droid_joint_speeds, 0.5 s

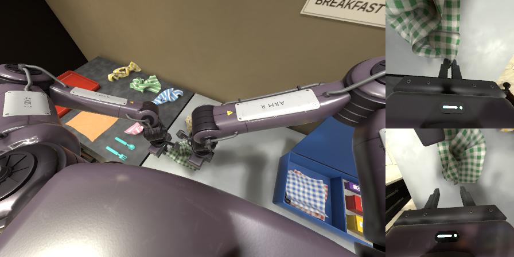R joints 100 -1 -110 113 -67 1 121, 294 61 123, 1 2 -100, 99 -14 0, 51. L joints 86 65 -122 127 -61 -22 49, 305 249 33, 1 0 -100, -99 15 -1, 8. Torso joints 767. Base. Head 20 58. Camera 121 28 664, 49 18 -85, 34 -94 0

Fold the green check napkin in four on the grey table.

[0.10, 0.59, 0.02, 0.39, 0.09, -0.05, -0.21, 0.54, 0.28, 0.01, 0.26, 0.25, -0.42, 0.31, 0.34, 0.96, 0.000, 0.000, 0.000, 0.000, 0.00, 0.00]
